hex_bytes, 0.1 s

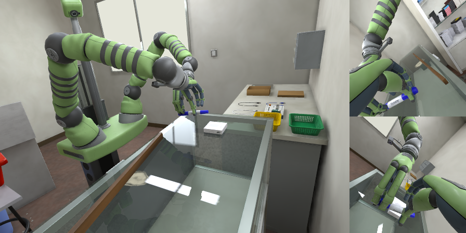R 62 247 729, 27 94 19, 49 -30 82, 44, tips 15 12 146, 23 71 144, 6 71 143. L 3 267 768, -1 93 -37, 42 34 84, 13, tips 16 -27 146, 23 -55 144, 6 -56 143. Camera 385, -4 35 94, 99 12 0

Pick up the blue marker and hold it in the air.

81F7A678E8147D6886978800800800800800800800800800800800800800800800FFF800800800800800800800800800
